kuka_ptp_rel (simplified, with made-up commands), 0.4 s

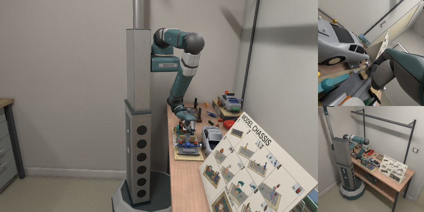R joints 86 86 127 -98 -7, 100 -374 53, -4 -48 -88, 17 -87 47, 0, tips 21 44 80, 18 44 123, 6 43 75. Torso joints 834. Base. Camera -374 -1255 539, 30 90 -32, 95 -31 3

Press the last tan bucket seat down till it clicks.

PTP_REL {A1 0.08, A2 -0.05, A3 0.15, A4 -0.11, A5 -0.03}
SET_index({index_x -0.3, index_y 4.2, index_z 1.6})
